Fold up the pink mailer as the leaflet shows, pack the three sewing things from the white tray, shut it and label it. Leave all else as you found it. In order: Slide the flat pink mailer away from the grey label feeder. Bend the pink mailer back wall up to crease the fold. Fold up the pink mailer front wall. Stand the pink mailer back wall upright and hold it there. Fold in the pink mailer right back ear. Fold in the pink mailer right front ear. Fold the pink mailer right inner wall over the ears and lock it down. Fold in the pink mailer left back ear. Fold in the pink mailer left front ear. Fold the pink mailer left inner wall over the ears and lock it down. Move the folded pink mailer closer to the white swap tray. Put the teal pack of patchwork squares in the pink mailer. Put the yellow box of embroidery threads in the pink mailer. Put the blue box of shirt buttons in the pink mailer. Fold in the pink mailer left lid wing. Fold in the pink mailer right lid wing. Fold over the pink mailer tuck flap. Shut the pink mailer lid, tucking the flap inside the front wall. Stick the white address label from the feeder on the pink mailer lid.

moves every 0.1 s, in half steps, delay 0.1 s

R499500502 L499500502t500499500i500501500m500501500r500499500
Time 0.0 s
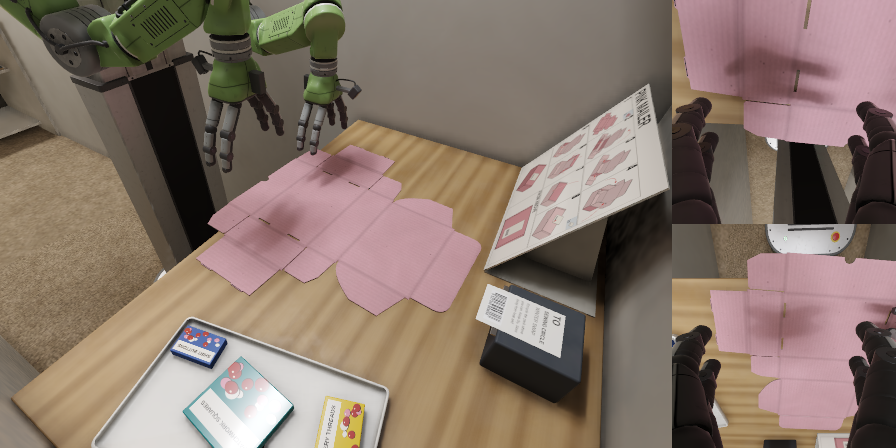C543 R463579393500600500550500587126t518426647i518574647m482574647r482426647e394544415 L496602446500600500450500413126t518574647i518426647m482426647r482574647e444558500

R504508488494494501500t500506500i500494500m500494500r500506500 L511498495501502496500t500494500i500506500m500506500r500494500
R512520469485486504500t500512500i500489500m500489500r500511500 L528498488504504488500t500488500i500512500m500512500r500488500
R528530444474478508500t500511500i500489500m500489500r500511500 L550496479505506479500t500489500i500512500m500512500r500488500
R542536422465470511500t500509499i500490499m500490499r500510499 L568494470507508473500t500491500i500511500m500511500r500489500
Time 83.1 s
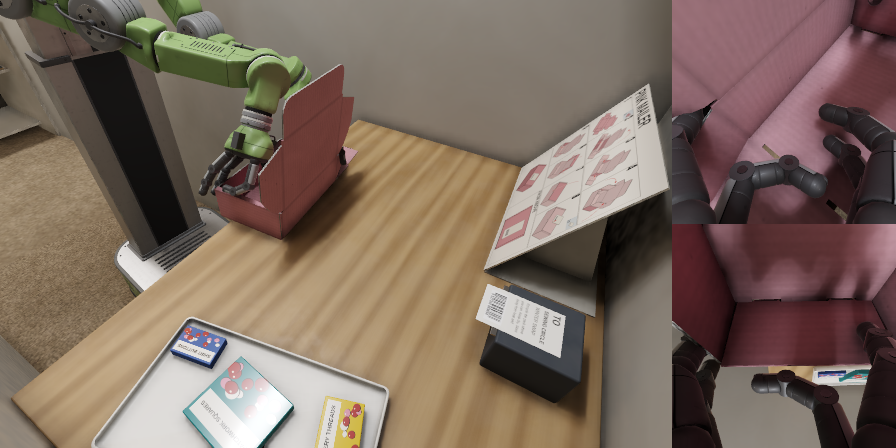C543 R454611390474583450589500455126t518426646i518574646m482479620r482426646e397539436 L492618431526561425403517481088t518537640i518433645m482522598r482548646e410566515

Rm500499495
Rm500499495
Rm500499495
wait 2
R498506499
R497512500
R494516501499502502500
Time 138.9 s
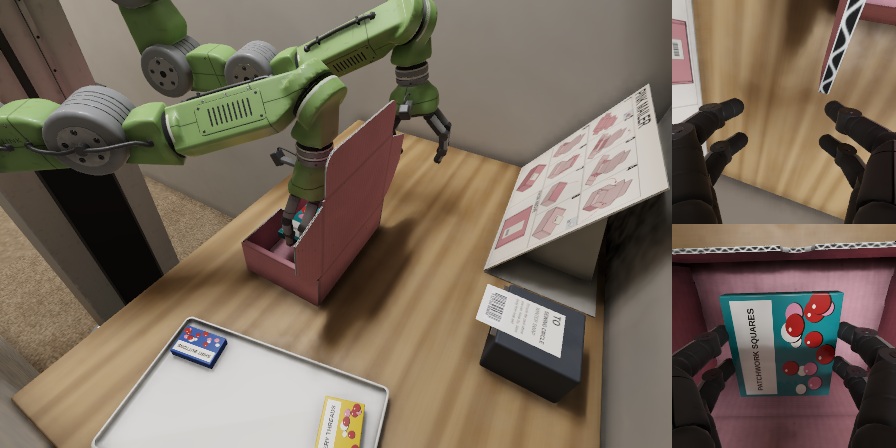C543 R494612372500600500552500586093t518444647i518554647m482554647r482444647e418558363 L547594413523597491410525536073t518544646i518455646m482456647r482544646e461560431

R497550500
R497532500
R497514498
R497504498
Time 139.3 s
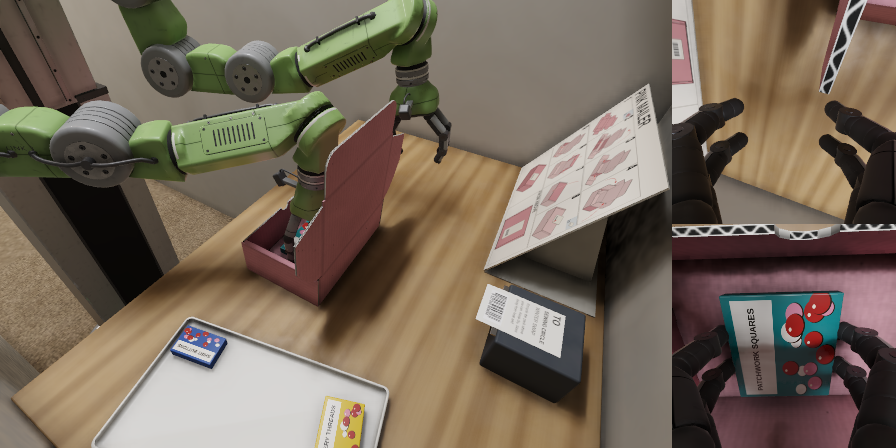C543 R494622372500600500552500586093t518444647i518554647m482554647r482444647e418563363 L547594413523597491410525536073t518544646i518456646m482456647r482544646e461560431

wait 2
Rt500508501i500487501m500487501r500514501
Rt500503500i500496500m500496500r500505500
Rt500499500i500501500m500501500r500499500
Rt500499500i500501500m500501500r500499500
Rt500498500i500501500m500501500r500498500
Rt500498500i500502500m500502500r500498500
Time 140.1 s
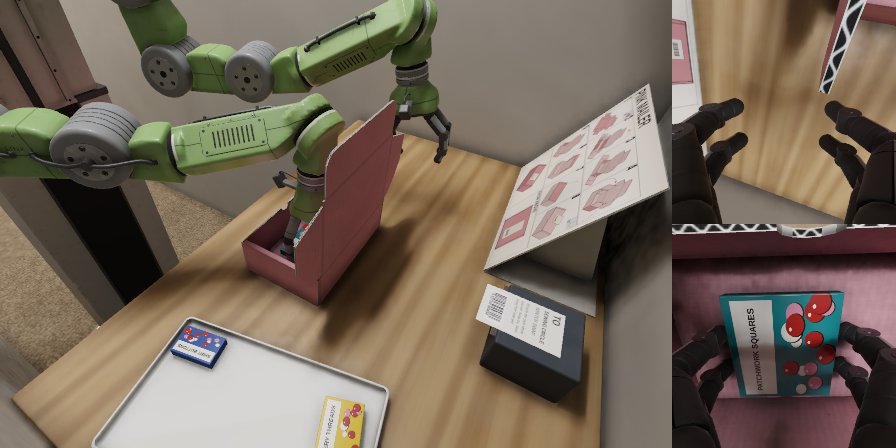C543 R494622372500600500552500586098t518442647i518556647m482556647r482442647e417564363 L547594413523597491410525536073t518544646i518456646m482456647r482544646e461560431

Rt500495500i500506500m500506500r500495500
Rt500494500i500507500m500507500r500494500
Rt500496500r500496500
hold
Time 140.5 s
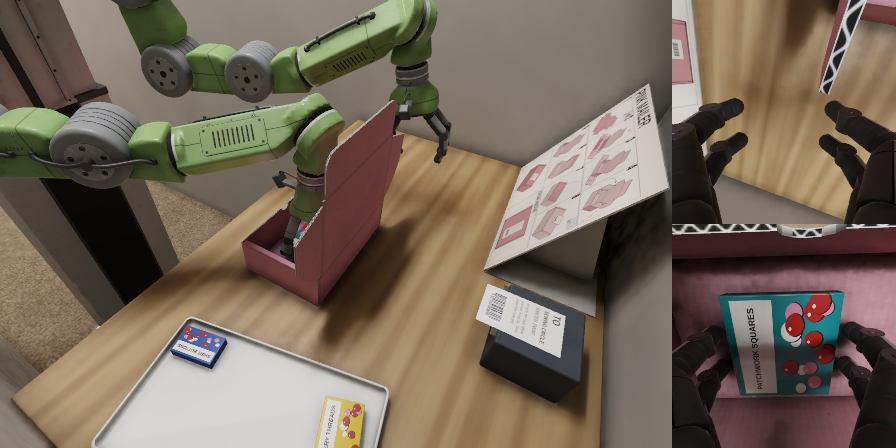C543 R494622372500600500552500586110t518436647i518562647m482562647r482437647e417563363 L547594413523597491410525536073t518544646i518455646m482456647r482544646e461560431

hold
hold
R497492500
R497458500
R497420500
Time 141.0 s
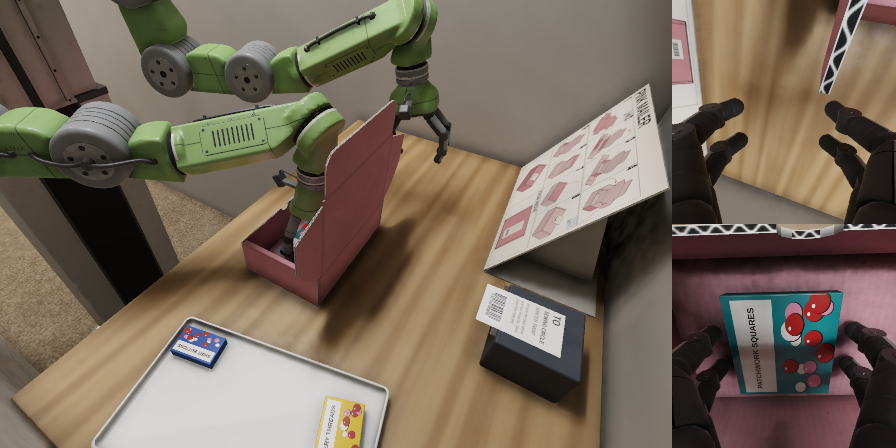C543 R494621372500600500552500586111t518436647i518563647m482563647r482436647e417563363 L547594413523597491410525536073t518544646i518455646m482456647r482544646e461560431

R498400499e508454499
R497408498e513458502
R498440499e512470501
Re507484500 Le501500498
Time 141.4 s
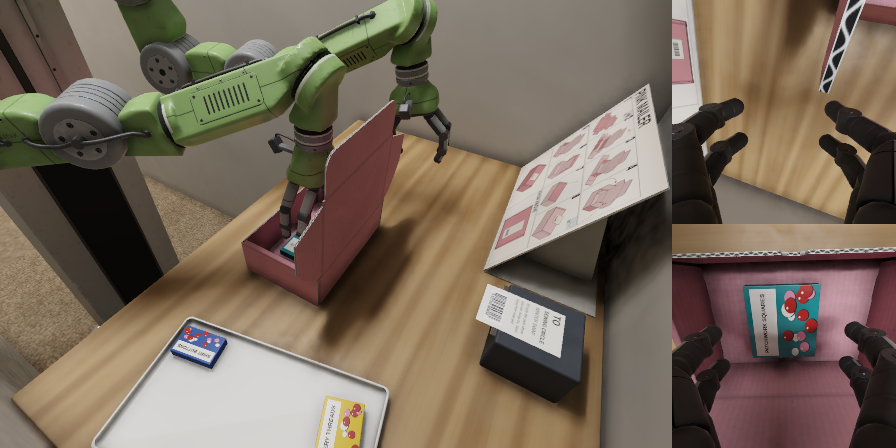C543 R494602372501600500552500586111t518436647i518563647m482563647r482436647e418555363 L547594413523597491410525536073t518544646i518455646m482456647r482544646e461560431

R496498499
hold
hold
R485498479500496500500t500498500i500503500m500503500r500498500
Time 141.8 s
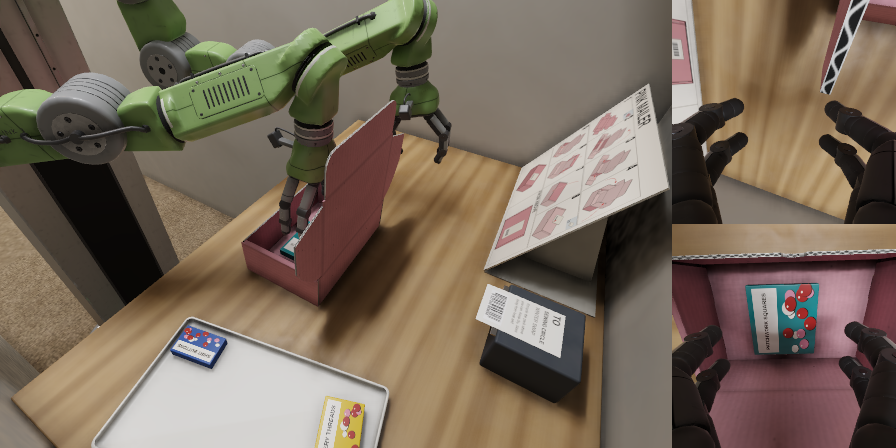C543 R494601372500600500552500586111t518436647i518563647m482563647r482436647e419553363 L547594413523597491410525536073t518544646i518455646m482456647r482544646e461560431

R470496456500494497500t500493500i500508500m500508500r500492500
R454494430500494497500t500492500i500509500m500509500r500491500
R444492413498492496500r500494500
R441492408498490496500i500502500m500502500
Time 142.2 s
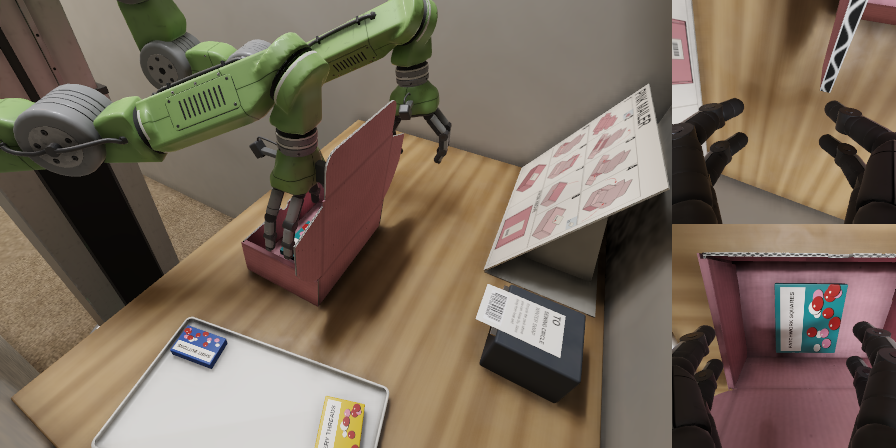C543 R488600362502600500548499588126t518428647i518572647m482572647r482428647e413556359 L547594413523597491410525536073t518544646i518455646m482456647r482544646e461560431

R441494408498490496500
R441494408497492498500
R442494406497490498500e455518470
R442494406498490499500e460518474
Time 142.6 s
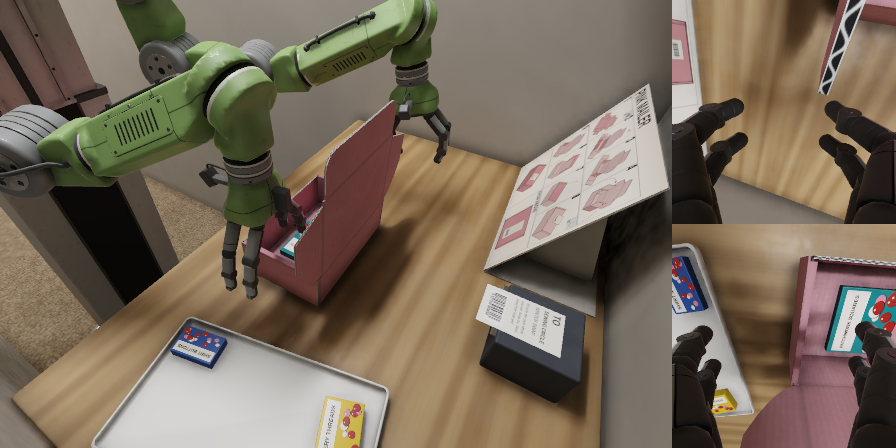C543 R476599342506600498542499591126t518427647i518573647m482573647r482427647e400560352 L547594413523597491410525536073t518544646i518455646m482456647r482544646e461560432

R449496404498490499500e468518472 Le503500500
R473502401498492496500
R503510401498492496500
R537516411497490498500e542498462
